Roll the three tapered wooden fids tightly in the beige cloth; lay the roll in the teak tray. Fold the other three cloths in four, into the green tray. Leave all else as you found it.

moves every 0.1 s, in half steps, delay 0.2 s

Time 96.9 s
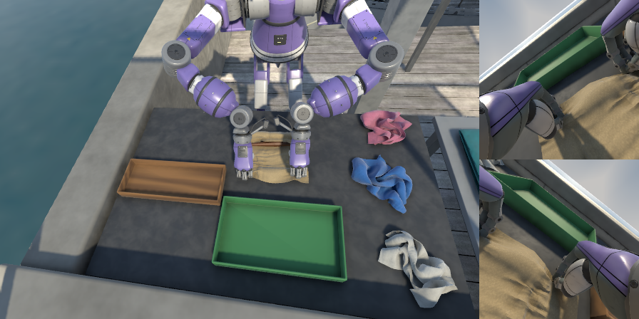C558 R485708363500600497494497400000t516549620i521555625m504554624r488552622e431630432 L527709364499600494506506600000t515450619i521443623m504443623r488441622e596639418

Li500511496m500503499r500502500
Lt503490496r500502500
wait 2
Lt503490495m500503499r500501500
Li499511496
hold
L500508502
hold
Lt503490495i499512496
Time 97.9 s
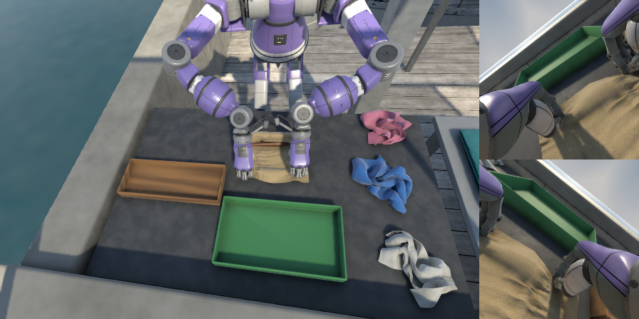C558 R485708363500600497494497400000t516549620i521555625m504554624r488552622e431630432 L527709364499600494506506600000t515450619i521443624m504445623r488446622e596639418

hold
Lr500501500
Lt503489495
hold
R500500500 L500506502
R500488502 L500494504504500498500m501503500
R500474506 L502480506506500498500
R499460514 L501462508i499513495
R500456522 L501456516502500500500t503489495r500501500
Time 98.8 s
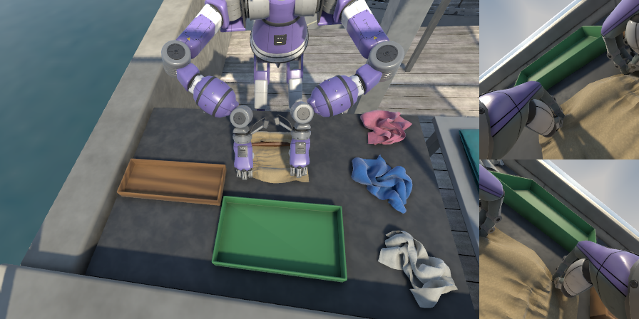C558 R485708364500600497493497400000t516549620i521555625m504554624r488552622e431630432 L527708364500600495506505600000t515449619i521443625m504446623r488446622e596639418

R502456528 L500456524
R502462530500500502500e483474511 L502462530i499513495m500503498e514476501
R502466534e483476511 L502466534t503488494r500501500e516476503
R501470540e481480515 L503470540t500512505i500499501m499498502
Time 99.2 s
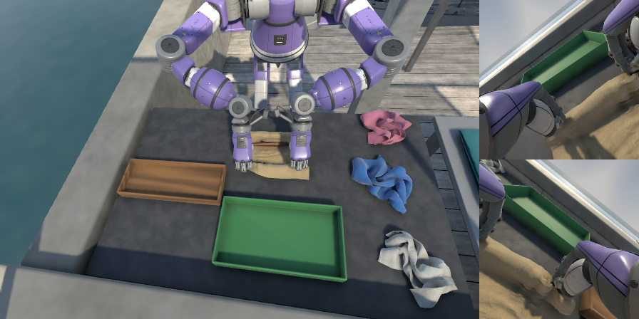C558 R485700367500600497494497400000t516549620i521555625m504554624r488552622e427626434 L527701367500600496506504600000t515449620i521443625m505446624r488447622e599635418

R502482530 L502480532t500507505i500504501m499501502r500505500
R501494514 Li500505500m500502501r500501500
R500500502 L500502502i500507499m500504500
Lt501491496i499507497m500503498
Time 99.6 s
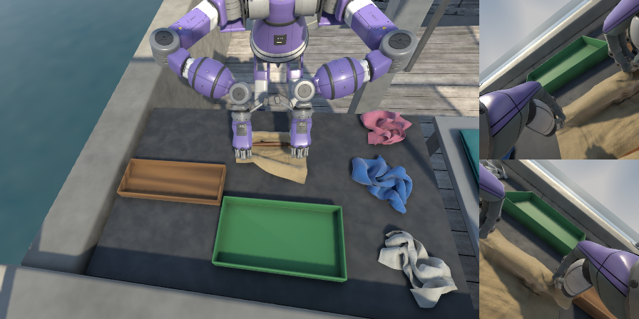C558 R485693375499600496494496400000t516549620i521555625m504554624r488552622e424622437 L528693375500600496506504600000t515455623i521443626m504446625r488449622e602631419

Lt502486494i499509496m500504498
Lt501495498i500503499m500501500
L500500500
R500500500 L500500498t501499500i500502499m500499500r500499500
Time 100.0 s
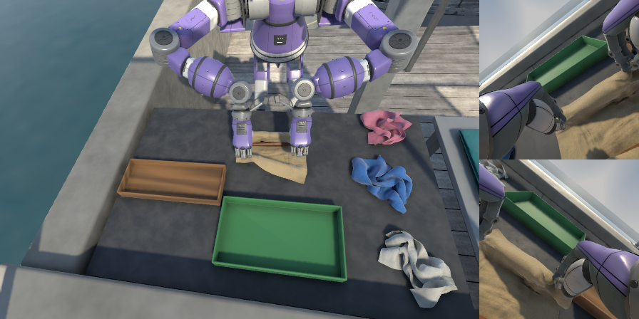C558 R485692376499600497494497400000t516549620i521555625m504554624r488552622e424622437 L528693375500600497506503600000t514455624i521447625m504449624r488449622e602631419

L498500496t500502500i499501499r500498500
L497500492500500502500t500508500i500495500m500493500r500493500
L497500490t500504500i500499500m500498500r500497500
L497500490500500502500t501508500i500494500m500493500r500493500
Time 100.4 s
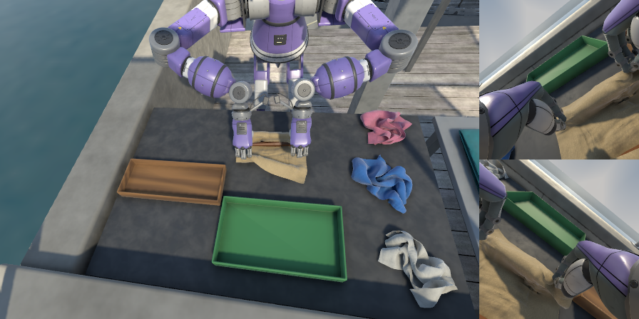C558 R485692376499600497494497400000t516549620i521555625m504554624r488552622e424622437 L527693375500600497506503600000t515457624i521446625m504448625r488448622e602631419

L497502492502500502500t500503500i500498500m500498500r500498500
L497502492502500502500t500508500i500493500m500493500r500493500
L497502492502500502500t500502500i500498500m500498500r500498500
L495502492502500504500t500507500i500493500m500493500r500493500
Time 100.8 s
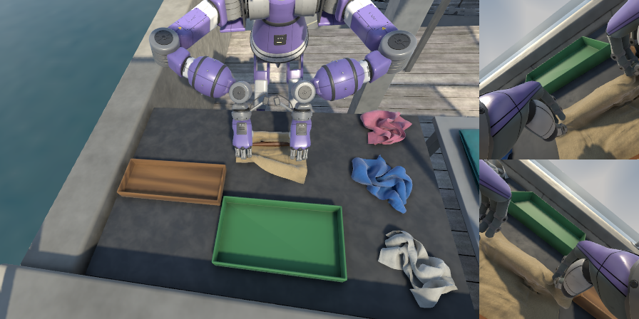C558 R485692376499600497494497400000t516549620i521555625m504554624r488552622e424622437 L527694373498600498506503600008t515464624i521442625m504442625r488441622e601631419

L495502492t500502500i500498500m500498500r500498500
L497502492502500504500t500507500i500493500m500493500r500493500
L497502492t500502500i500499500m500498500r500498500
L497502492502500502500t500507500i500493500m500493500r500493500
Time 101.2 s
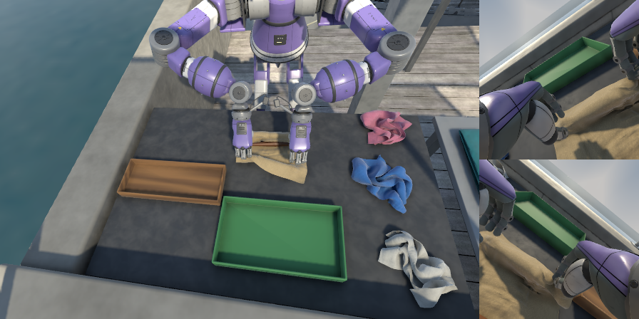C558 R485692376499600497494497400000t516549620i521555625m504554624r488552622e424622437 L525694371496600499506502600019t515470624i521436625m504436625r488436622e601632418

L495502492502500504500t500502500i500499500m500498500r500498500
L497504492502500504500t500507500i500493500m500494500r500493500
L497506492504500504500t500502500i500498500m500499500r500499500
L497508492504500504500t500507500i500493500m500493500r500494500
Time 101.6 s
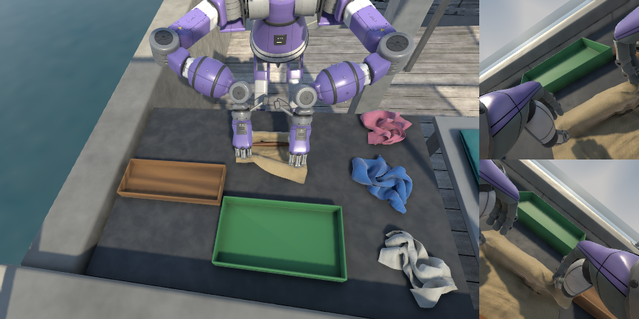C558 R485692376499600497494497400000t516549620i521555625m504554624r488552622e424622437 L525694369494600500506500600029t515475624i521431625m504431625r487430622e600632418

L496510494504500504500t500502500i500499500m500498500r500499500
L496514494506500504500t501507500i500494500m500493500r500493500
L496518494506500504500t501502500i500499500m500499500r500498500
L496526494504500502500t500506500i500494500m500494500r500494500
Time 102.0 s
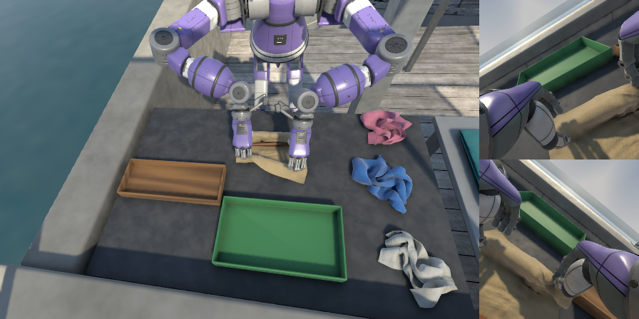C558 R485692376499600497494497400000t516549620i521555625m504554624r488552622e424622437 L524696368490599503506497600039t514480624i521426626m504426625r487426622e600633418

L496532494504500502500t500504500
L496534496e490512499
L496532498498500500500e492510499
L498528500
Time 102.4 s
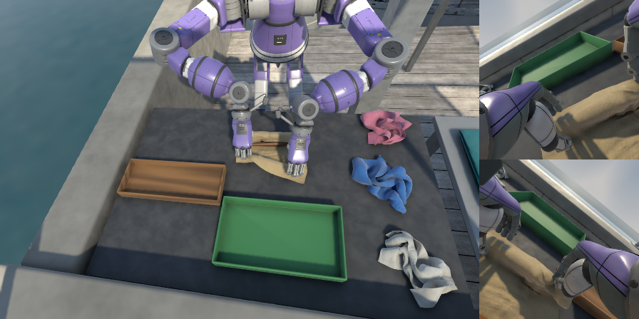C558 R485692376499600497494497400000t516549620i521555625m504554624r488552622e424622437 L523702367488599507506494600050t515486624i521421626m503420625r487420622e598636418

L500520502
hold
L500502500
hold
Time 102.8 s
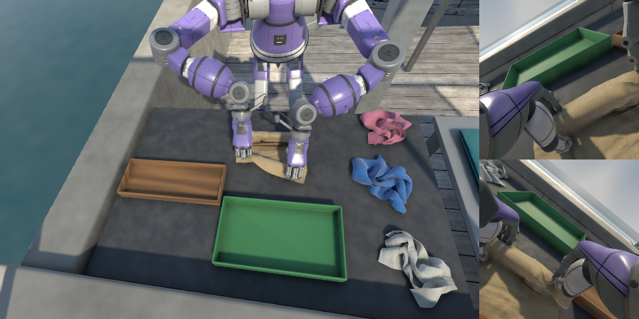C558 R485692376499600497494497400000t516549620i521555625m504554624r488552622e424622437 L522707367489599506506495600052t515486624i521420626m503419625r487419622e597639418

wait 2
Lt500498500i500501500r500504500
Lt500492500i500504500m501502500r500506500
Lt500496500m501504500r500504500
L500502500t500499500i500501500m500501500
Lt500494499i500504499m500502500r500503500
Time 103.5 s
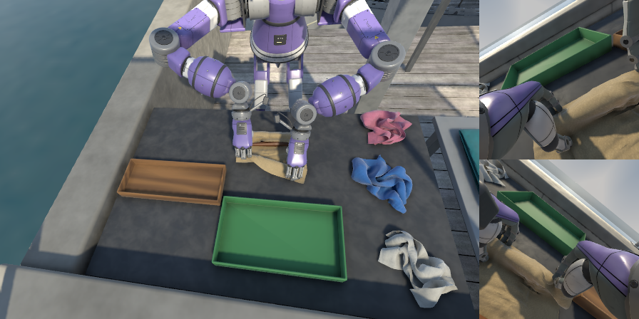C558 R485692376499600497494497400000t516549620i521555625m504554624r488552622e424622437 L522707366489599506506495600051t515486624i521420626m504419625r487421622e597639418

Lt500501500i500501500r500499500
Lt500497500i500503500r500503500
Lt501492499i499506500m500503500r500504500
L500500498t500499500i500502500m500504500r500501500
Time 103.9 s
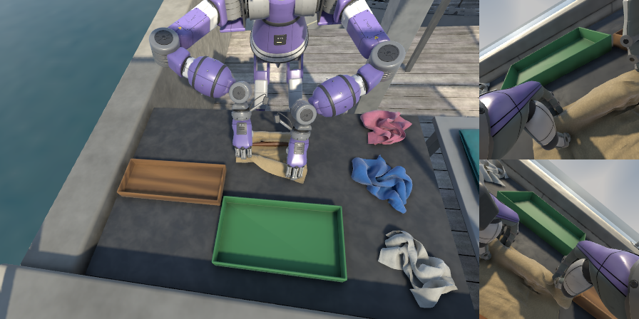C558 R485692376499600497494497400000t516549620i521555625m504554624r488552622e424622437 L522707366489599506506495600040t515479624i521425625m504422625r487426622e597639418

Lt500495499i500503499m500502500r500503500
Lt499504501i500498500m500502500r500498500
Lt500501500i500501500r500501500
Lt500499500r500503500
